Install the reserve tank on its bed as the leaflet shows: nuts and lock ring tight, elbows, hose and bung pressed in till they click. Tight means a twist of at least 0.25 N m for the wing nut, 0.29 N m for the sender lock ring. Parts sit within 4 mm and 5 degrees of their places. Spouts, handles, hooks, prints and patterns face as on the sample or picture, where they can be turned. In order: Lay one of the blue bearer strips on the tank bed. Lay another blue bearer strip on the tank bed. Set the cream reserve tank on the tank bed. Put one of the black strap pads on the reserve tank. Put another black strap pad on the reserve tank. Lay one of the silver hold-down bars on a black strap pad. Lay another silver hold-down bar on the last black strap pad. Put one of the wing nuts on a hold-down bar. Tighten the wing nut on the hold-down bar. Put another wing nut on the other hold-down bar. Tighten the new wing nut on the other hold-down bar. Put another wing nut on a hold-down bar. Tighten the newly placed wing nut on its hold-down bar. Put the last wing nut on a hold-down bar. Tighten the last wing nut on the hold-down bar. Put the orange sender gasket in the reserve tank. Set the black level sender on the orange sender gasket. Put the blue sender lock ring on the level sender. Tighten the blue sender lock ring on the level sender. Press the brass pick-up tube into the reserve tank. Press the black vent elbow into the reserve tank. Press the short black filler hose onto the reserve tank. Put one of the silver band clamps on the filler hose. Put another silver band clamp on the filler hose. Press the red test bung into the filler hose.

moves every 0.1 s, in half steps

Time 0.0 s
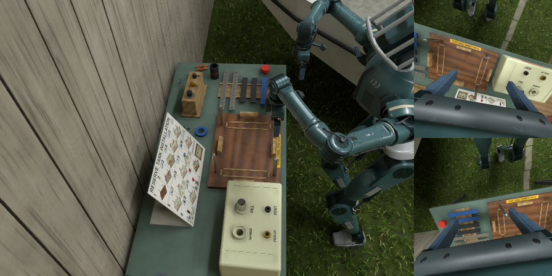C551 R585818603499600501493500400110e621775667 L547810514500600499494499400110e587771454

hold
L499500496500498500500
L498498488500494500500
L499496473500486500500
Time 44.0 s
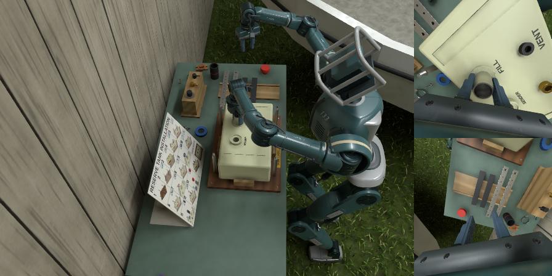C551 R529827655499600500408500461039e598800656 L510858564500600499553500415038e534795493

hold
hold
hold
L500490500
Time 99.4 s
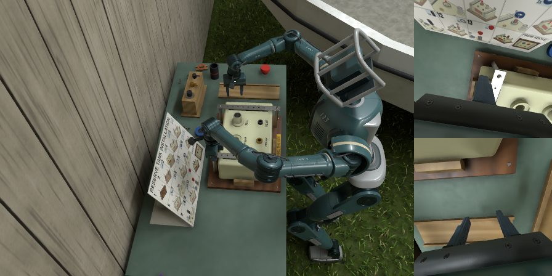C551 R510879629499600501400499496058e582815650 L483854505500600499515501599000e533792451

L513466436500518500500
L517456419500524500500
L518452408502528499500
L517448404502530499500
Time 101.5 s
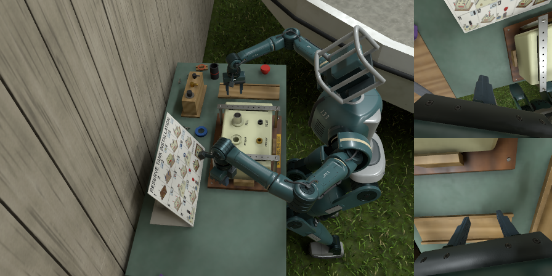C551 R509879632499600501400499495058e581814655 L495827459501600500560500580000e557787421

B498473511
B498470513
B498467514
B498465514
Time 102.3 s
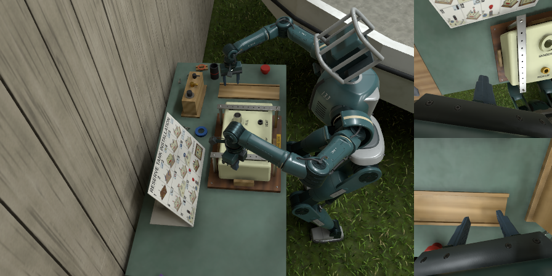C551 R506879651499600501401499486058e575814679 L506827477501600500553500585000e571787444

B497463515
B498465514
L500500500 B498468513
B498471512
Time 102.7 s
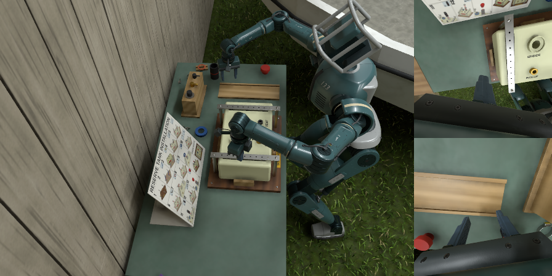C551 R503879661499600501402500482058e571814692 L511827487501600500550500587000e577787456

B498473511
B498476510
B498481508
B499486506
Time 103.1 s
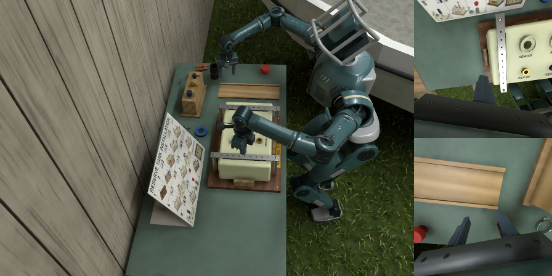C551 R501879668499600501402499479058e568815700 L514827494501600500547500588000e581787465

B500490504
hold
hold
hold
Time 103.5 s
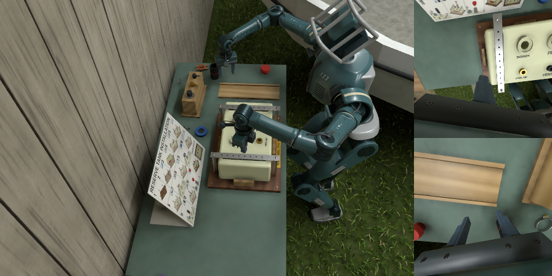C551 R501879669499600501402499479058e567815702 L515827496501600500546500589000e582787467

hold
hold
R505498509500502500500
R509492521500506500500
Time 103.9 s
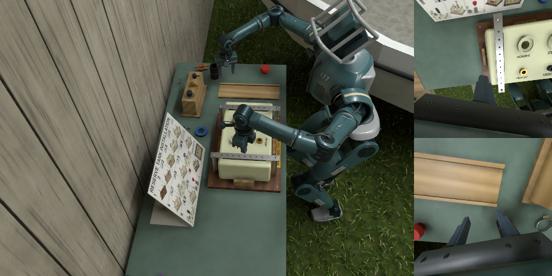C551 R501879670499600501402500479058e568814703 L515827496501600500546500589000e582787467

R514488540500510500500
R518486557500514500500
R516488574500522500500
R507492585500526500500
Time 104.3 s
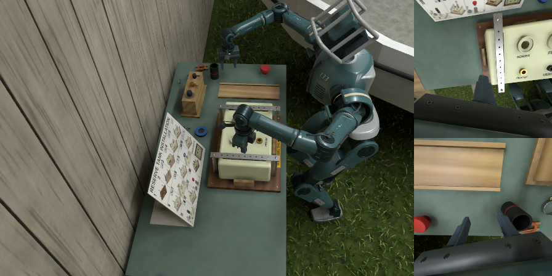C551 R504876681499600501401499490058e574814707 L515827496501600500546500589000e582787467

R489502588500528500500
R473514584499530498500
R454526570499528498500
R441532558500524500500
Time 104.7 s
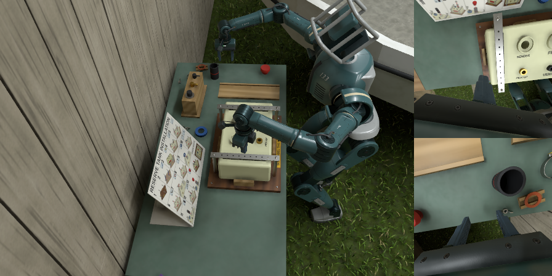C551 R499878699500600500401500511058e573815706 L515827496501600500546500589000e582787467

R438534545501520502500
R444530532501518502500
R457522520501512502500
R470514511503506500500
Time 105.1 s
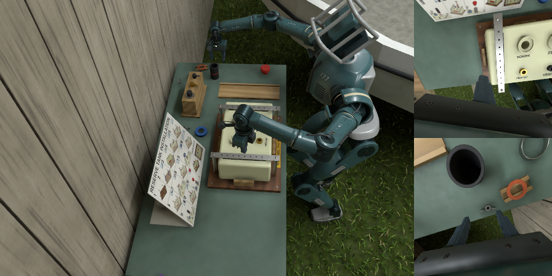C551 R488884706500600499403500524058e561819696 L515827496501600500546500589000e582787467

R485508504
hold
R500500500500500500500
hold
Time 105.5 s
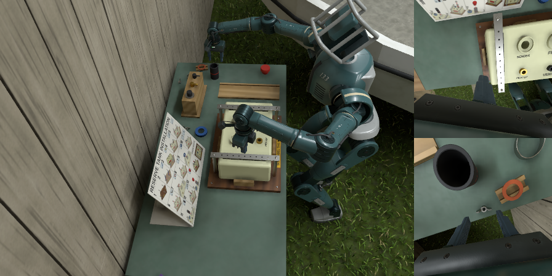C551 R486885707500600500403500525058e559820693 L515827496501600500546500589000e582787467

hold
hold
hold
R497506500500502500500
R496512498500504500500
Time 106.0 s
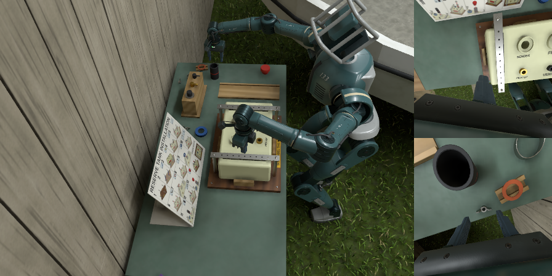C551 R486886707500600500403500526058e558820693 L515827496501600500546500589000e582787467

R496522495
R496530495
R497532497
R497526500
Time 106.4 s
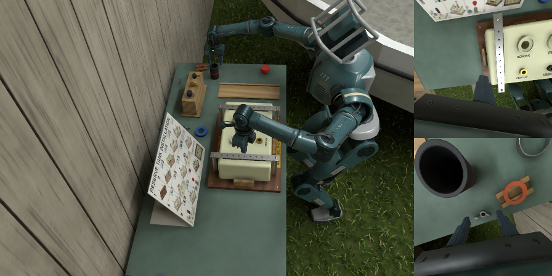C551 R485891706500600500404500527058e557823690 L515827496501600500546500589000e582787467

R500518500
R500510500
hold
hold
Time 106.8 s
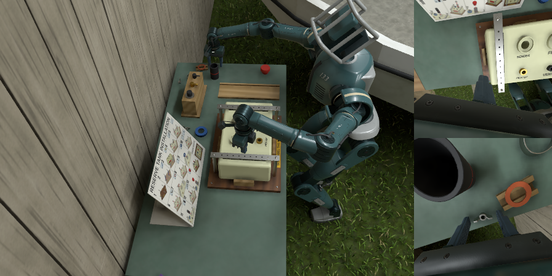C551 R485894706500600500404500527058e556824689 L515827496501600500546500589000e582787467

R500500500500500500460
R500500500500500500460
R500500500500500500460
R500500500500500500460
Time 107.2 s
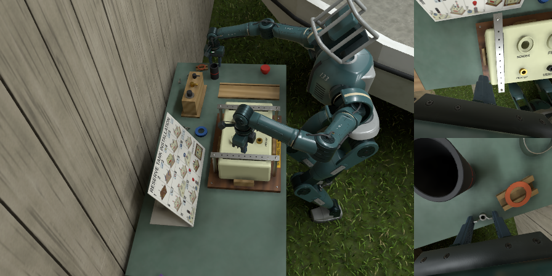C551 R485894706500600500404500527040e556824689 L515827496501600500546500589000e582787467

R500500500500500500490
R500500500500500500490
R500500500500500500490
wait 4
R505490496
R510480490500498500500
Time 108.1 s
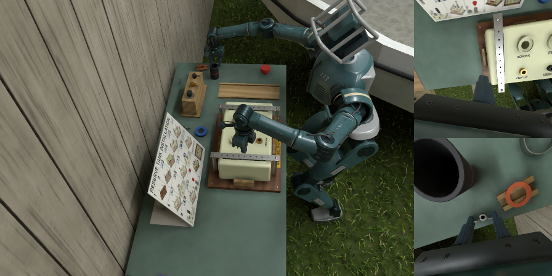C551 R485893706500600500404500527039e557824690 L515827496501600500546500589000e582787467

R521462481500494500500
R532450469500492500500
R544438459500490500500
R552434450497486500500e550462549
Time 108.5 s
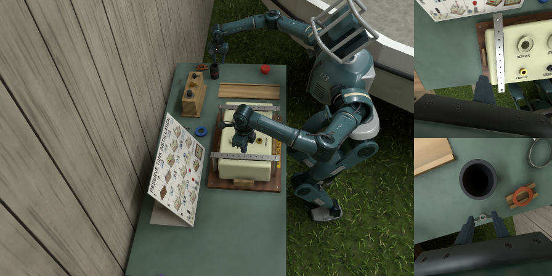C551 R491883700500600501402500521039e566818701 L515827496501600500546500589000e582787467

R556438442499484498500
R561448435499484498500
R563460429499484498500
R565468424499482498500
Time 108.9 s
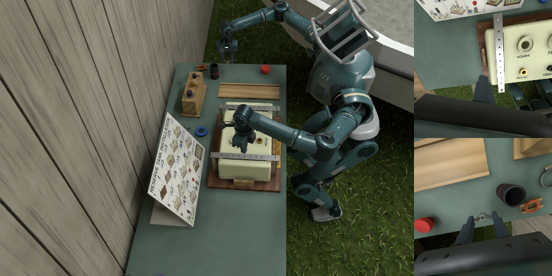C551 R504872687500600501400499510039e576812708 L515827496501600500546500589000e582787467

R564474420499480498500
R563476419499480498500
R561476417499480498500
R560476415499482498500
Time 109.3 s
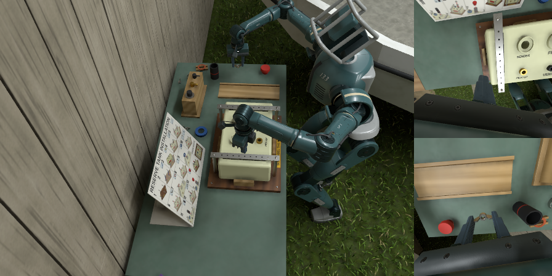C551 R518867670499600501400500495039e580811711 L515827496501600500546500589000e582787467

R556476414499482498500
R556478414499480498500e485486491
R554478410500480500500
R551476410500480500500
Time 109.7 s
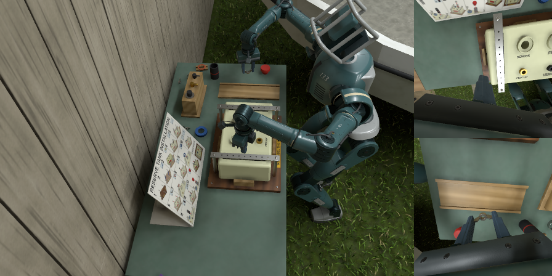C551 R530862651499600501402499482039e577809709 L515827496501600500546500589000e582787467

R548476410499480498500
R546476411499482498500
R545476410499482498500
R543476406499480498500
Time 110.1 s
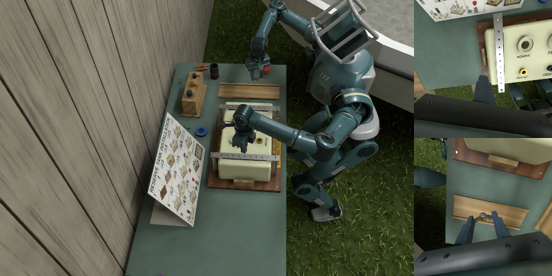C551 R540857632499600501405500468039e567806701 L515827496501600500546500589000e582787467

R540476406498480501500e440476438
R537478406498482501500e441472430
R536478404500482500500
R535476403499482498500
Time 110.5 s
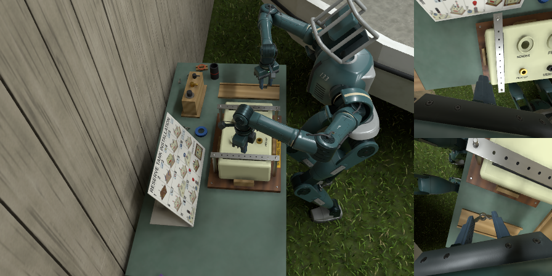C551 R548852612499600501411499455039e554801686 L515827496501600500546500589000e582787467

R532476402499482498500
R527480403499482498500
R524486412500482500500
R519490425498486501500
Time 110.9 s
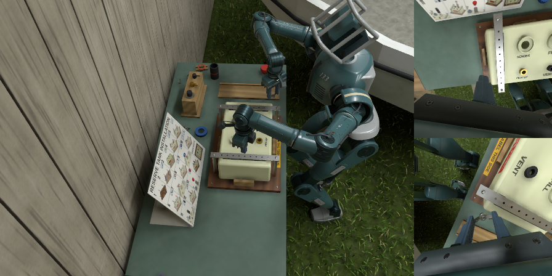C551 R554848591499600501418500443039e544797665 L515827496501600500546500589000e582787467

R514494447498490501500
R509498467497494500500e495492468
R503500485
hold
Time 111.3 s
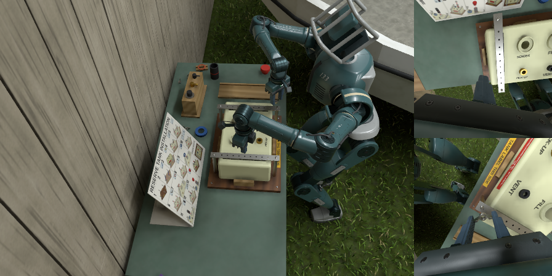C551 R557847583499600500421499439039e542796657 L515827496501600500546500589000e582787467

hold
R500500500
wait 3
R502504499
R502508496
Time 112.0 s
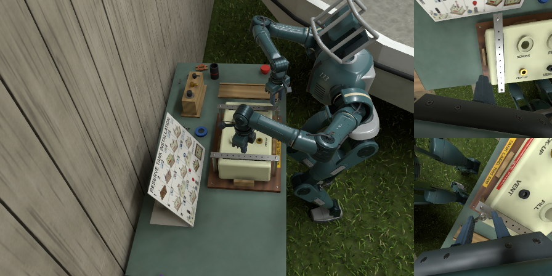C551 R557847583499600500421499439039e542796656 L515827496501600500546500589000e582787467

R505514493
R505520493
R506522495
R505520496
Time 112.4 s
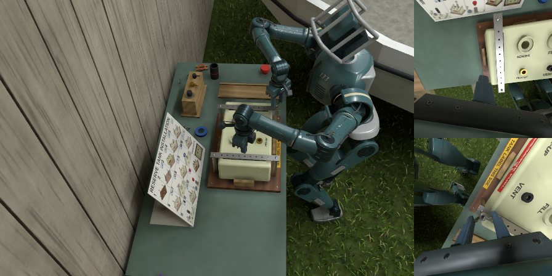C551 R558851582499600500421499439039e542798655 L515827496501600500546500589000e582787467

R502516499
R500514500
R500510500
R500510500
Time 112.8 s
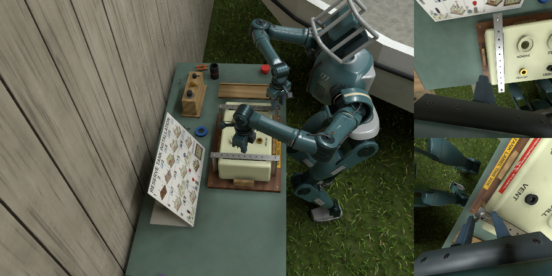C551 R558854581499600500421499439039e541799655 L515827496501600500546500589000e582787467

hold
hold
R499500498500538500500
R499500498500576500500
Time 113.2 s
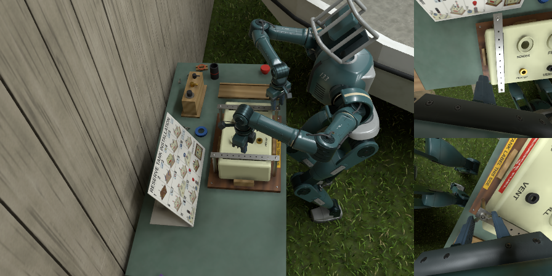C551 R558854582499600500415499447039e541799655 L515827496501600500546500589000e582787467

R499500498500592500500
R500500500500590500500
R500500500500566500500
R500500500500538500515
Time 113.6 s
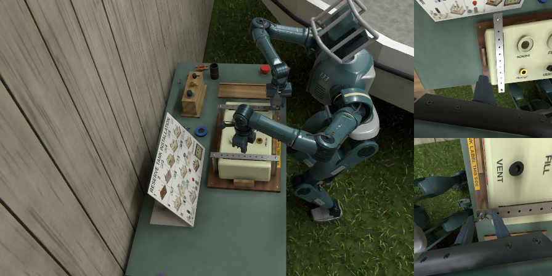C551 R558854582499600500400499505039e542797655 L515827496501600500546500589000e582787467

R500500500500516500500
hold
hold
R499500496500500500500
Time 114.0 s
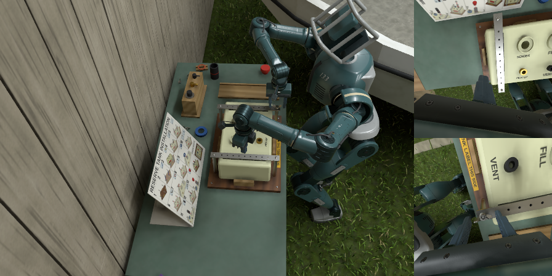C551 R558854582499600500401499512054e542797655 L515827496501600500546500589000e582787467

R490498478500502500500e500490477
R477496462500504500500
R456496474500506500500
R442500498500506500500
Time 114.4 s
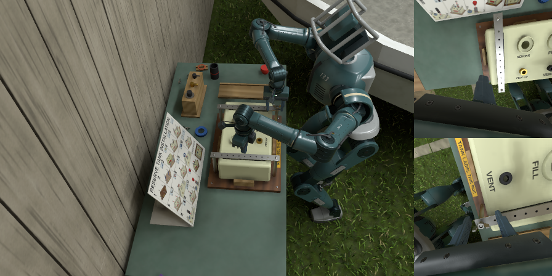C551 R553854576499600500401499515054e542796650 L515828496501600500546500589000e582787467

R446502526500506500500
R464500542500506500500
R489500550501506502500
R509500549501506502500
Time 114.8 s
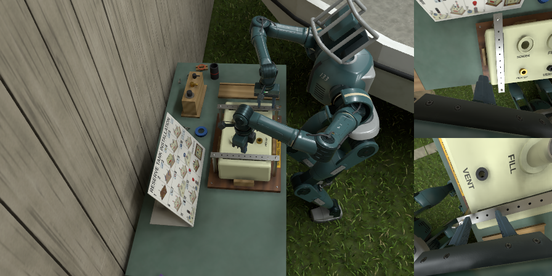C551 R545854583499600500402499520054e543797658 L515827496501600500546500589000e582787467

R530500540500506500500
R547500524500504500500
R549500494500504500500
R539500469502506499500
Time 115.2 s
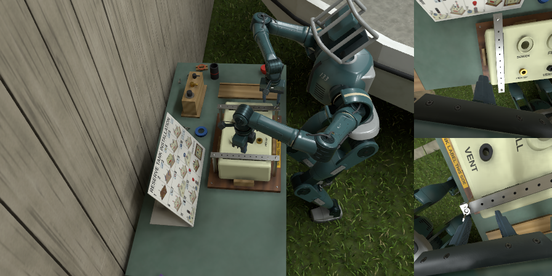C551 R553854588498600500403498524053e544796662 L515827496501600500546500589000e582787467

R519500454502506499500
R495500450500506500500
R472500459499506498500
R454502475499506498500
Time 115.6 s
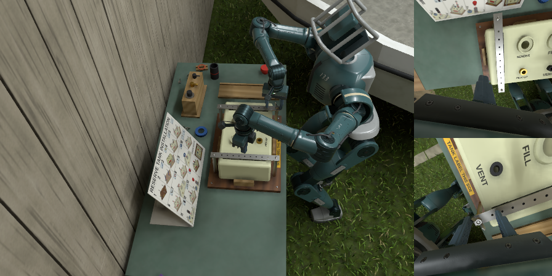C551 R554854580499600501404499528054e542796653 L515827496501600500546500589000e582787467

R451502506500506500500
R460500533498506501500
R481500549500506503500
R504500553501506502500
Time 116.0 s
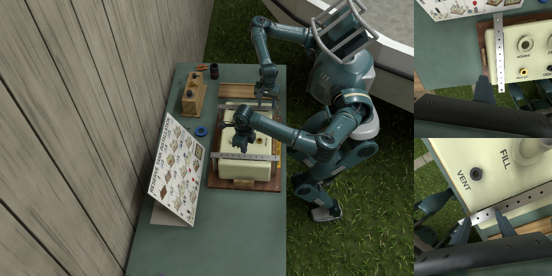C551 R545854584499600500405499532054e543797659 L515827496501600500546500589000e582787467

R528500544500506500500
R544500529500506500500
R548500499500506500500e501486494
R543500473502504499500
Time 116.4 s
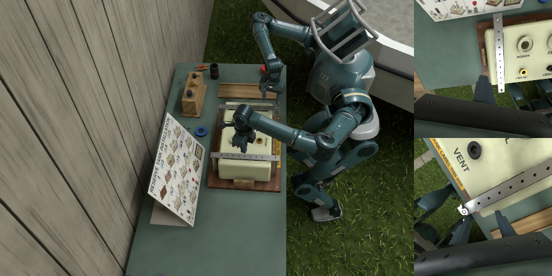C551 R552854589498600500407498537053e544796664 L515827496501600500546500589000e582787467

R524500457502504499500
R501500450499506498500
R476500455499506498500
R459502469500506500500
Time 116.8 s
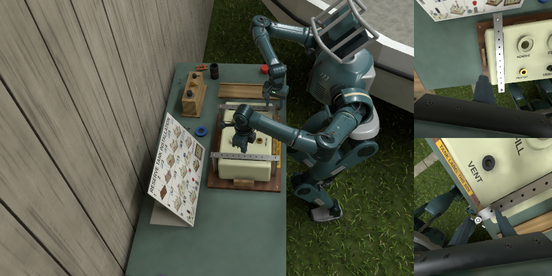C551 R553854580499600500409499541054e542795654 L515827496501600500546500589000e582787467

R453502499500506500500
R456500528500506500500
R475500546498506501500
R499500552498506501500
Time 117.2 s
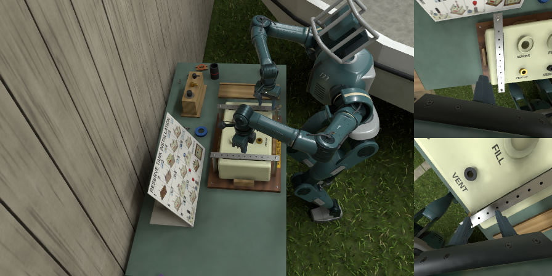C551 R546854584499600500411499545054e543796659 L515827496501600500546500589000e582787467

R523500548500506500500
R540500534503506500500
R550500508503506500500
R549500481500506500500
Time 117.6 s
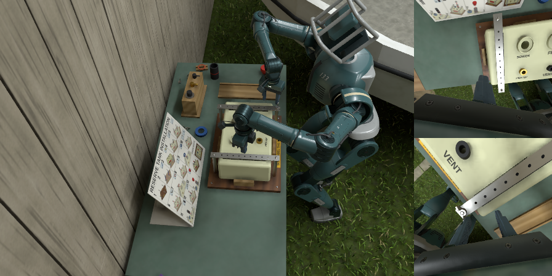C551 R552854591498600500413498549053e544796665 L515827496501600500546500589000e582787467

R530500461499504498500
R507500451499504498500
R481500454502506499500
R461500465500506500500
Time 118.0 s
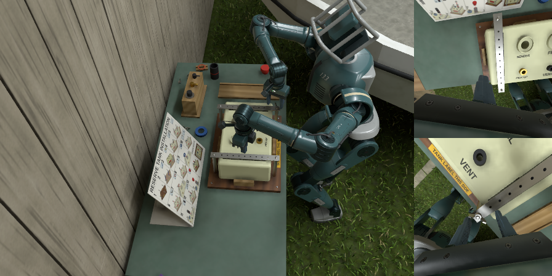C551 R555854582499600501415499553054e542795655 L515827496501600500546500589000e582787467

R452502492500506500500
R454502519500506500500
R469500541498506501500
R493500552498506501500e514494553
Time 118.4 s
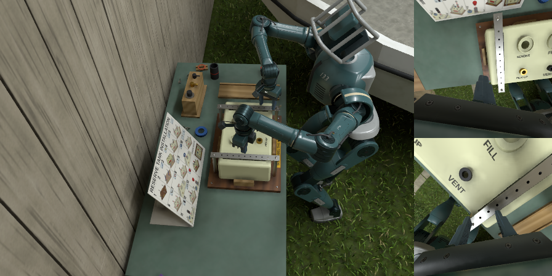C551 R546855584499600500417499556054e543797659 L515827496501600500546500589000e582787467

R520500551500506500500
R539500538500506500500
R550500514500506500500
R550500488502506499500
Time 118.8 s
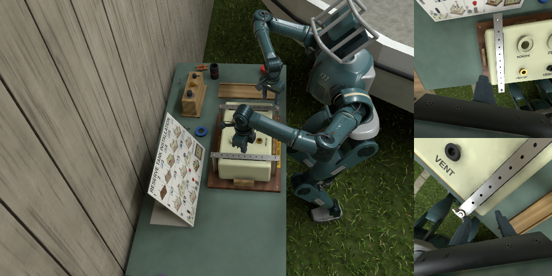C551 R553855592499600499420499560053e545795666 L515827496501600500546500589000e582787467

R532500464502506499500
R512500452502504499500
R487500452500504500500
R469500461498506501500
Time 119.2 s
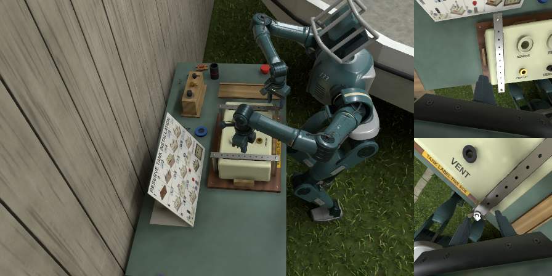C551 R556855584499600501423499563054e543794657 L515827496501600500546500589000e582787467

R457500481498506501500
R463502499500504500500
R511504504
R558508502500502500482
